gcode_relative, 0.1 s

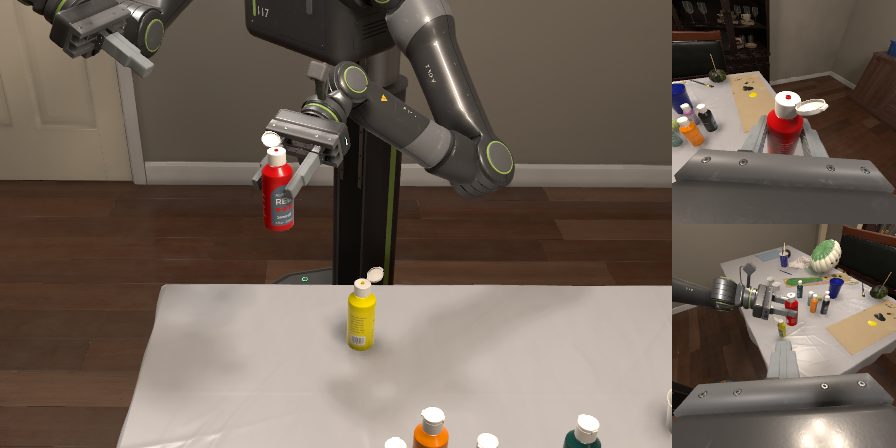R 574 168 1168, -29 81 -50, 94 34 0, 0. L 525 393 1047, 90 26 -34, 28 -96 0, 42. Camera 1137 1095 1575, -61 -58 -54, -70 72 1

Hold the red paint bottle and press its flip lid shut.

T1 G91 G1 X0.2 Y-0.3 Z0.0
T2 G91 G1 X5.9 Y-22.9 Z3.8 A0.0 B0.0 C-1.3 S32.2
